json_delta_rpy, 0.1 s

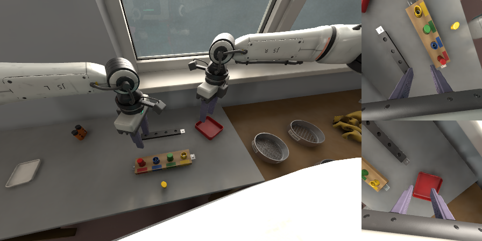R 449 -236 113, 0 0 -100, 52 -86 0, 50. L 423 40 96, 2 6 -100, -89 46 1, 50. Base. Camera 144 -23 492, 62 -19 -76, -30 -95 0

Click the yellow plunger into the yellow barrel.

{"right": {"position": {"x": -13.6, "y": 17.3, "z": 0.0}}, "left": {"position": {"x": 15.9, "y": 6.4, "z": 0.1}, "rotation": {"roll": 0.5, "pitch": -0.5, "yaw": -4.2}}}
